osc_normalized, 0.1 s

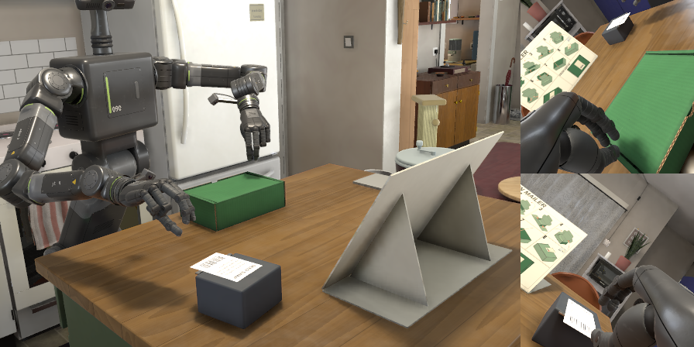R 662 -426 136, 74 -4 -67, 67 -3 74, 30, tips 15 24 125, 23 69 126, 6 69 126, -10 40 66, -21 39 60. L 484 79 135, 10 -10 -99, -72 68 -14, 3, tips 15 -37 124, 24 -56 125, 6 -56 125, -10 -41 66, -21 -39 60. Base. Camera 1353 -1160 521, -54 79 -28, 83 55 -4

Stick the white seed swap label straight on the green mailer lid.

[0.005, -0.009, -0.006, 0.000, 0.000, 0.000, 0.36, 0.000, 0.000, 0.000, 0.000, 0.000, 0.000, 0.000, 0.000, 0.000, 0.000, 0.000, 0.000, 0.000, 0.000, 0.000, 0.005, -0.009, -0.001, 0.000, 0.000, 0.000, 0.94, 0.000, 0.000, 0.000, 0.000, 0.000, 0.000, 0.000, 0.000, 0.000, 0.000, 0.000, 0.000, 0.000, 0.000, 0.000, 0.002, -0.004, -0.001]
